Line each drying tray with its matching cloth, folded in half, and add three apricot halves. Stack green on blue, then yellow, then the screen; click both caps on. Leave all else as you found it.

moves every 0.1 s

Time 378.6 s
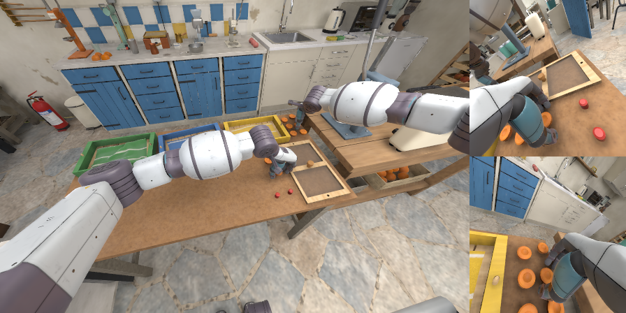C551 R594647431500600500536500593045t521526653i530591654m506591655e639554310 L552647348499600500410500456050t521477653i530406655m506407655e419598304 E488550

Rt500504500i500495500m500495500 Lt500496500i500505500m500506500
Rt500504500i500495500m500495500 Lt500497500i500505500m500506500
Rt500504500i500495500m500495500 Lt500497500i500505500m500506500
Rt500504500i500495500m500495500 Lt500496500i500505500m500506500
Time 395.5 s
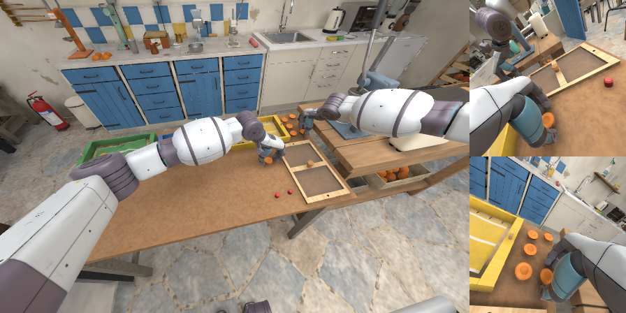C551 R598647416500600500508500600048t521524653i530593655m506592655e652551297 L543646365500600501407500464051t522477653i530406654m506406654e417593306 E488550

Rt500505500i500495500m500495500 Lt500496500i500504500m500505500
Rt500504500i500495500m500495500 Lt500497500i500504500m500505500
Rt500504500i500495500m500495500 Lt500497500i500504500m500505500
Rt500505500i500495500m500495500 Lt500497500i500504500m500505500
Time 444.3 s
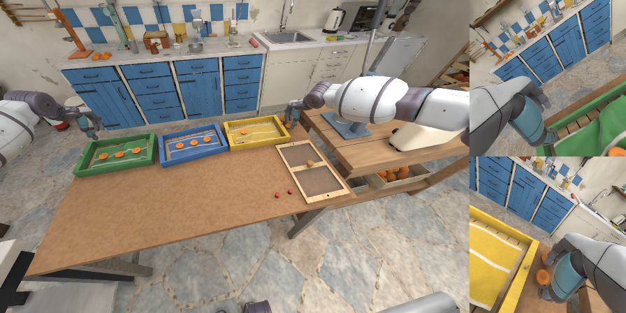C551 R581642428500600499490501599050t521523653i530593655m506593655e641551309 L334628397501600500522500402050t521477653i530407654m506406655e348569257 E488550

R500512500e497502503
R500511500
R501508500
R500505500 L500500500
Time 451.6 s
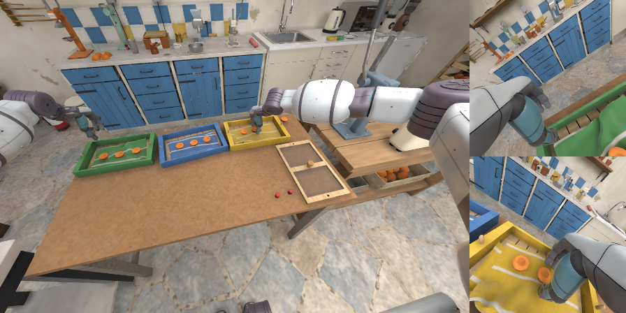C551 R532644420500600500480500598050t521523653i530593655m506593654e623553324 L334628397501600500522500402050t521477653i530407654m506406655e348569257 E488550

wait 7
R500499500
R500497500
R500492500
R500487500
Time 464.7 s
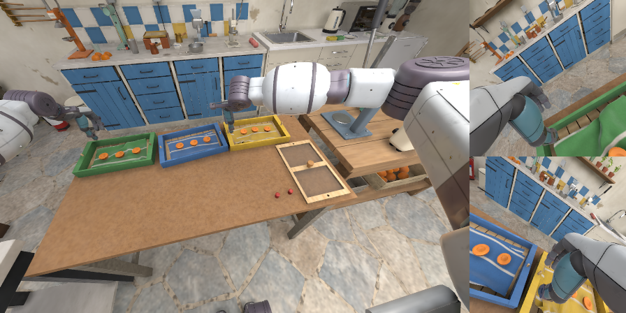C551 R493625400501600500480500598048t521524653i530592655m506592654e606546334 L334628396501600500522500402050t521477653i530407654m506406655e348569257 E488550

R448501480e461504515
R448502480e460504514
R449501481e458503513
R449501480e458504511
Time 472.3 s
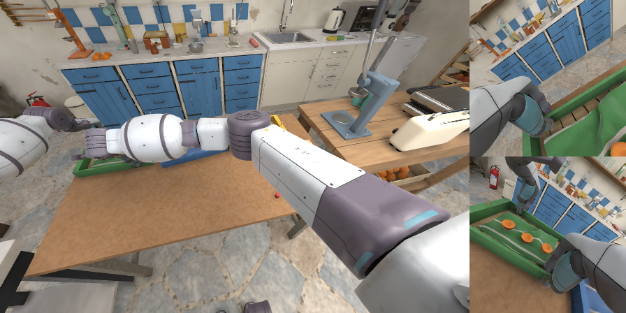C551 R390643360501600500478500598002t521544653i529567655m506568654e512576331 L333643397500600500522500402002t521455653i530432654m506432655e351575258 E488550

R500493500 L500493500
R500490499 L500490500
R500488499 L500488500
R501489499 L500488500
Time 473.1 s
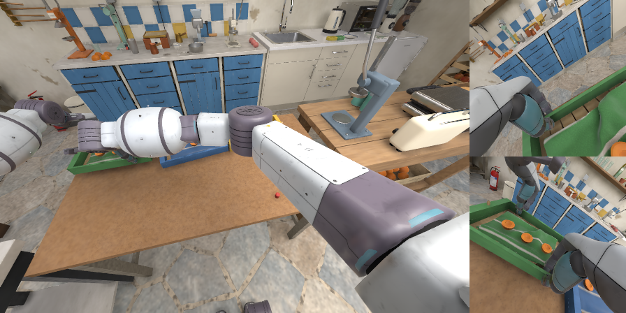C551 R390636360501600500478500598002t521545653i529567655m506568654e513574332 L333636397500600500522500402002t521455653i530432654m506432655e350572258 E488550

hold
R500498500
hold
L501498500
hold
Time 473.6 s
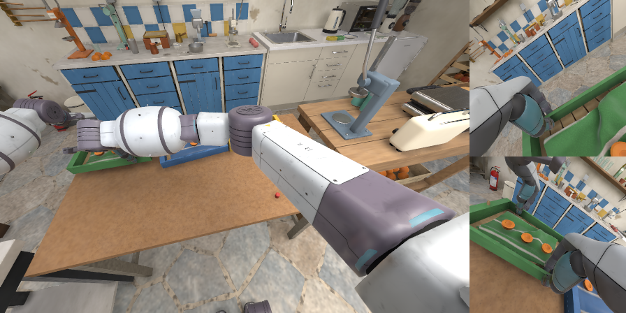C551 R390636360501600500478500598002t521544653i529567655m506568654e512573332 L333635397500600500522500402002t521455653i529432654m506432655e350572258 E488550

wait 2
L500499500
R501498500 L500498500
R501495500 L501495500
R502491500 L502491500
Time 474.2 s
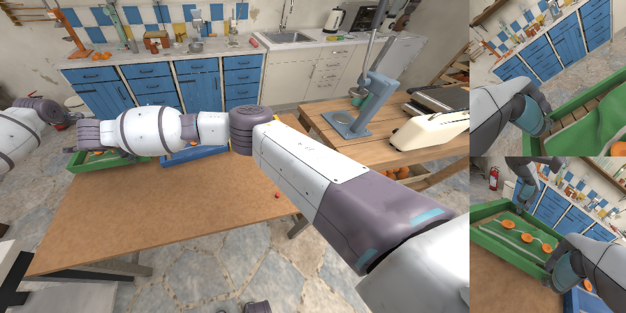C551 R391635360501600500478500598002t521544653i529567655m506568654e513573332 L334634397500600500522500402002t521455653i529432654m506432655e350572258 E488550

R502487499e503491504 L503487500e498491499
R503484500 L503485500
R505483501 L504483501
R508486501499499500500 L507484501
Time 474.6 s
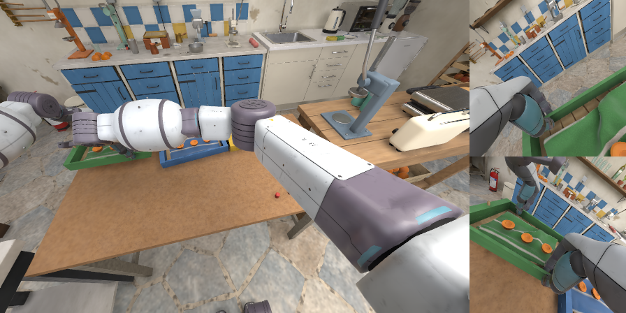C551 R392629361501600500478500598002t521544653i529567655m506568654e514570334 L335629397500600500522500402002t521455653i529432654m506432655e349569258 E488550

R511488502 L511487502500499500500
R515490503 L514490502
R520492504 L519492503500499500500
R523494505500499500500e523496509 L522494503
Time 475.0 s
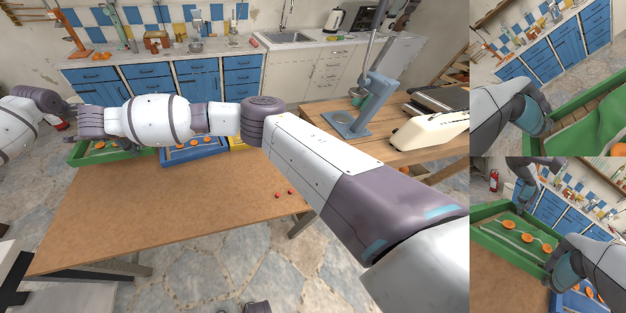C551 R399625362500600500477500597002t521544653i529567655m506568654e520569336 L341625398500600500523500403002t521455653i529432654m506432655e349568258 E488550

R526496506e527496509 L525496504500499500500
R528497506e528497508 L527497504
R530499506499499499500e530500507 L529497505500499500500
R532500507499498499500e532500507 L530499504
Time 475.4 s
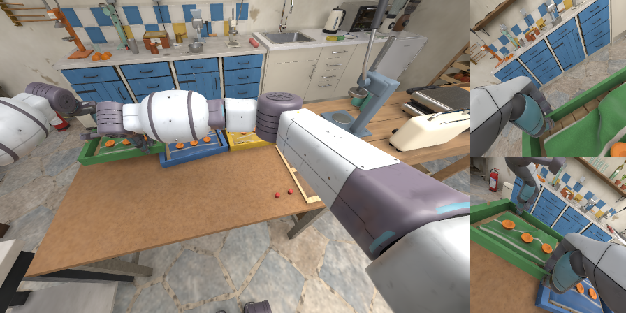C551 R410625364500600500476500597002t521545653i529567655m506568654e531568339 L352625400499600500524500403002t521455653i529432654m506432655e349568259 E488550

R532500507e533500506 L531500505500499500500t502477492
R532499507e533500505 L531499505500498499500
R532500507499499500500e533499505 L531499505
R533501507e534499504 L531500504500499500500
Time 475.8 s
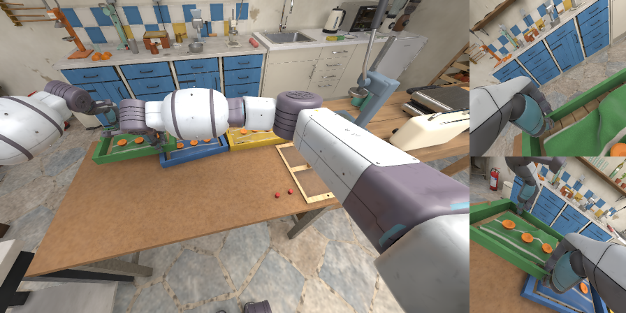C551 R422625367500600500474500597002t521544653i529567655m506568654e544568341 L364625401500600500526500403002t521455653i529432654m506432655e351569262 E488550

R532499507500499500500e533498503 L531499505500499500500
R532499507500498499500e533499501 L531498505500499500500
R532500507e533499501 L531499505
R532500507e533498500 L531499504500499500500
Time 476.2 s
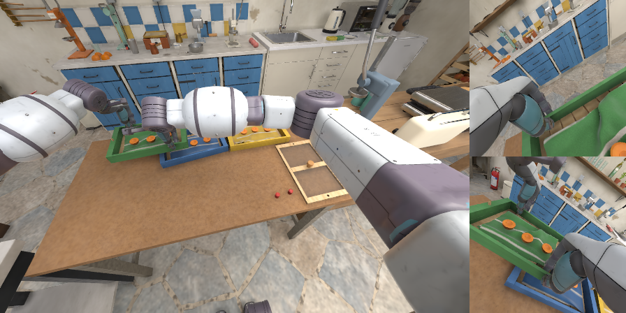C551 R435625370501600500472500596002t521544653i529567655m506568654e558568342 L377625403500600500527501404002t521455653i529432654m506432655e353571265 E488550

R532500507499499500500e533498499 L531500504
R533499507e534497498 L531499505500498500500
R533499507500499500500e534498497 L531499505
R532500507500499500500e533497497 L531499505
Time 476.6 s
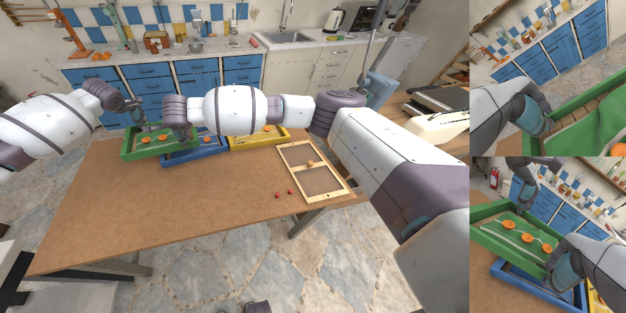C551 R448625373500600500471500596002t521544653i529567655m506568654e571567341 L389625405500600500529501404002t521455653i529432654m506432655e357572270 E488550

R532499507t502524491e532497496 L530499504500499500500
R532499507499499499500e532497495 L530500504
R532499507499498499500e532497494 L531499505500498500500
R532500507e532497493 L530499505
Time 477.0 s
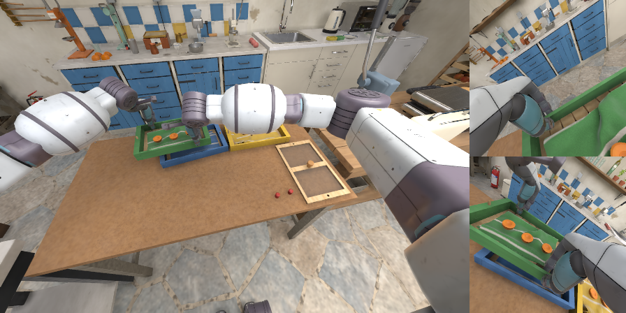C551 R461625376501600500469501595002t521545653i529567655m506568654e584566339 L402625407500600501531501405002t521455653i529432654m506432655e361574275 E488550

R531501507500499500500e530497493 L529500505
R528501506e527497493 L526500504500499500500
R524503505500499500500e524498493 L523502503
R520503504e520499493 L519503503
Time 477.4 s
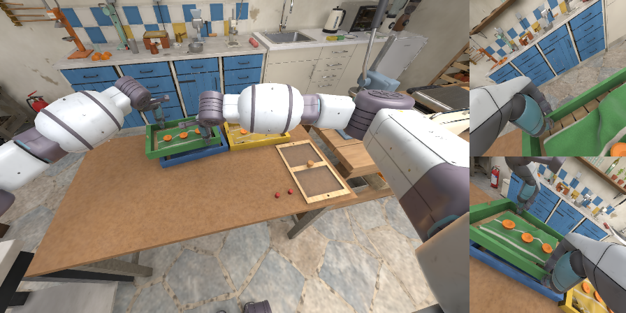C551 R472626378500600500468500595002t521545653i529567655m506568654e595565336 L412626408500600501532501405002t521455653i529432654m506432655e365575279 E488550

R518504504e517499494 L516504503
R516504503 L515504502499499500500
R513504502 L512504501
R510502502500499499500 L509502501
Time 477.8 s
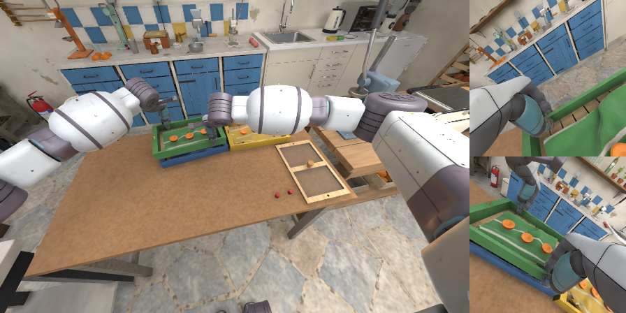C551 R478628379500600500468500595002t521545653i529567655m506568654e600565333 L417628409500600500533500405002t521455653i529432654m506432655e369576282 E488550

R506501501 L505501501
R503500500
L500499500
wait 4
R500500500
L499500500
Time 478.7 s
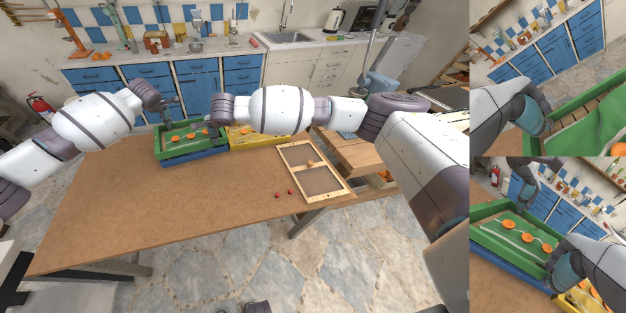C551 R479628380501600500467500594002t521545653i529567655m506568654e602565333 L418628409500600500533500405002t521455653i529432654m506432655e370577283 E488550

R500501499 L499501500
R500502499
R500503499 L500501500
R501503500 L500502500
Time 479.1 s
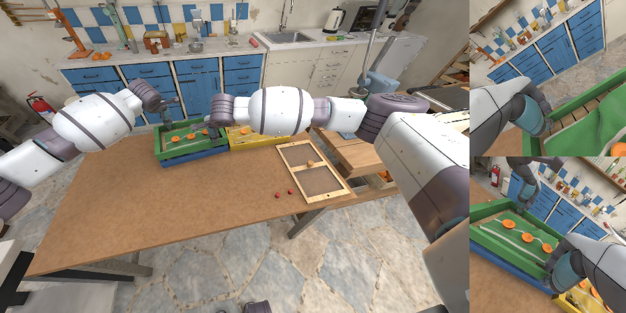C551 R479629380501600500467500594002t521545653i529567655m506568654e602566333 L418629409500600500533500405002t521455653i529432654m506432655e370577283 E488550

R501503499 L500503500
R500502499 L499502499
R500502499 L499502499
R500502500 L499502500
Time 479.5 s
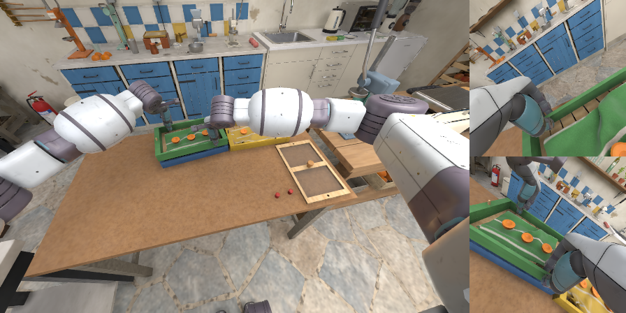C551 R479630379501600500467500594002t521545653i529567655m506568654e602567333 L418630409500600500533500405002t521455653i529432654m506432655e370578283 E488550

R501503500 L500502500
R501503500 L500502500
R501503499 L500502500
R500502499 L499502500
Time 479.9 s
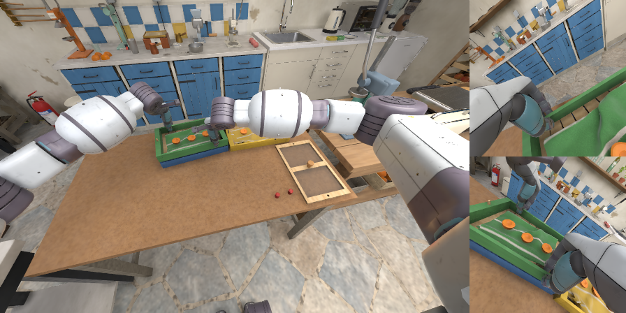C551 R479632380501600500467500594002t521545653i529567655m506568654e602567332 L418631409500600500533500405002t521455653i529432654m506432655e370578283 E488550

R500502499 L499502500
R500502500 L499502500
R501502500 L500502500e499498500
R501502500 L500502500
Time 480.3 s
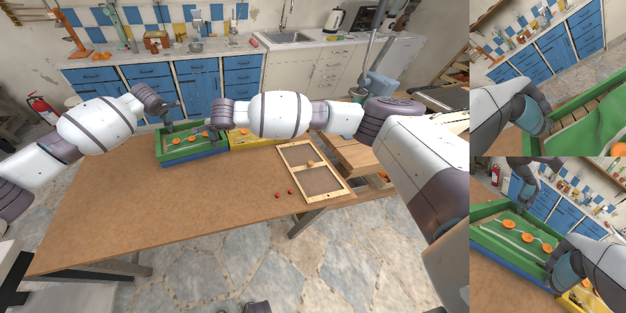C551 R479633380501600500467500594002t521545653i529567655m506568654e601568332 L418633409500600500533500405002t521455653i529432654m506432655e370579283 E488550

R501502499 L500502500
R500503499 L499502500
hold
R500499500 L500499500
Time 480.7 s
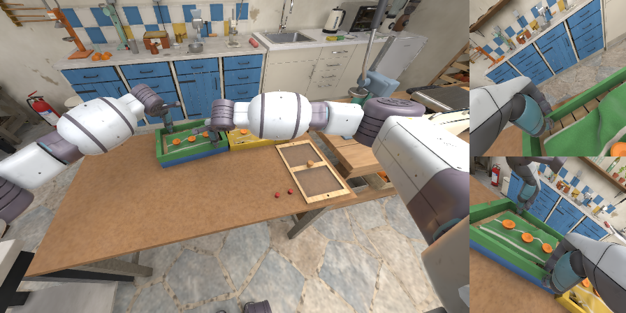C551 R479633380501600500467500594002t521545653i529567655m506568654e601568333 L418633410500600500533500405002t521455653i529432654m506432655e370579283 E488550

hold
hold
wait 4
R501501500 L500501500
R501502499 L499502500
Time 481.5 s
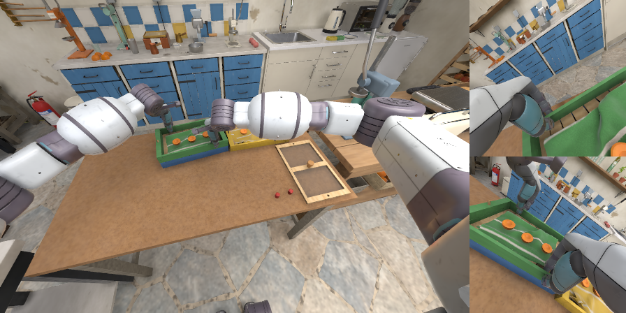C551 R479633380501600500467500594002t521545653i529567655m506568654e601568332 L418633409500600500533500405002t521455653i529432654m506432655e370579283 E488550

R501503499 L499503500
hold
R500503500499500500500 L500503500500500500500
hold
hold
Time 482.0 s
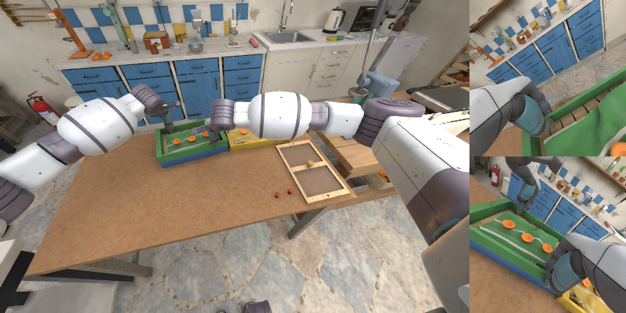C551 R479633380500600500467500594002t521545653i529567655m506568654e601569333 L418633410500600500532500405002t521455653i529432654m506432655e370579283 E488550

hold
hold
L499502500
hold
hold
R500500501 L500500501
hold
hold
L500500500
R500500500 L500499500
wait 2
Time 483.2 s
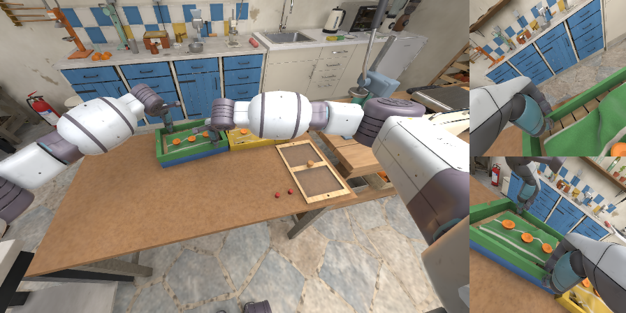C551 R479633380501600500467501594002t521544653i529567655m506568654e601569332 L418633409500600500533500405002t521455653i529432654m506432655e370579283 E488550

Ri500482492m500494497
hold
Rt501513496i500490496m500497499 L500500500t501487496i500508497m500504498
Rt500501500i500499500m500499500 Lt500499500i500501500m500501500
Rt500499500i499500500m500501500 Lt500501500i500499500m500499500
Ri499501500
Rt500500499m500501500 Lt500500499i500499499m500499499
Rt500499500i500501500m500501500 Lt500500499i500499500m500499500
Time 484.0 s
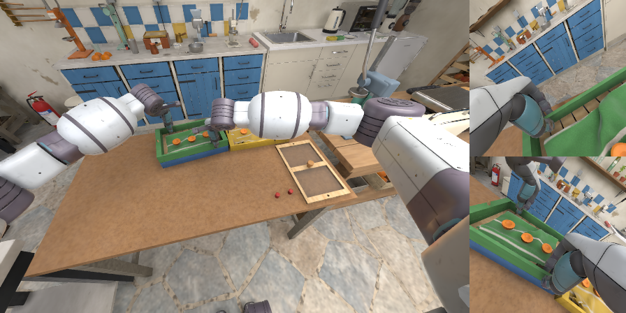C551 R479633380501600500467501594006t521542653i528569656m506569655e601569332 L418633410500600500533500405006t521457654i530430654m506430655e370579283 E488550

Rt500496500i500504500m501505500 Lt500504500i500495500m500495500
Rt500492500i501510499m500508500 Lt500508500i500492500m500491500
Rt501491500i501513499m500510500 Lt500510500i500489500m500489500
Rt501493500i501511499m500509500 Li500491500m500491500
